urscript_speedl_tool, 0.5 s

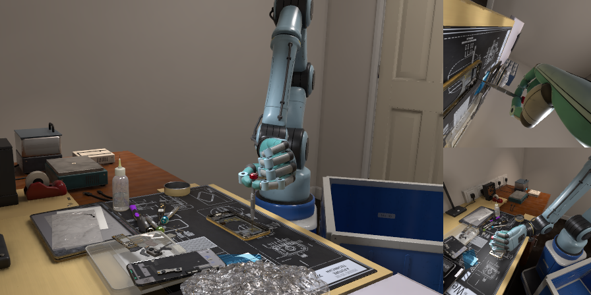R 61 245 805, -70 13 -71, 71 -5 -71, 0, tips 22 45 128, 23 64 129, 8 53 75, -12 51 67, -26 49 61. Camera 361, 0 21 98, 100 -2 0

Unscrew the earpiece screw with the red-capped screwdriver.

speedl(in_tool([0.000, -0.009, -0.002, 0.84, -0.04, 0.12]), a=5)
rq_move(255)
set_thumb([0.000, 0.000, 0.000])
set_index([0.000, 0.000, 0.000])
set_middle([0.000, 0.000, 0.000])
set_ring([0.000, 0.000, 0.000])
set_little([0.000, 0.000, 0.000])
